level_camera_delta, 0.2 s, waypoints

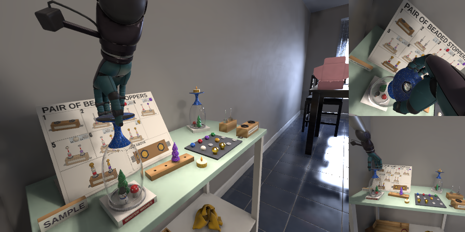R -151 82 367, 4 100 -5, -65 6 76, 72, tips 15 4 125, 21 91 126, 4 91 125, -12 93 122, -28 90 109. Camera 321, -2 23 97, 100 7 0

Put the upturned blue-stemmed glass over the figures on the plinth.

R502509501501500500485t500529498i499487501m500492500r501495500l500500500
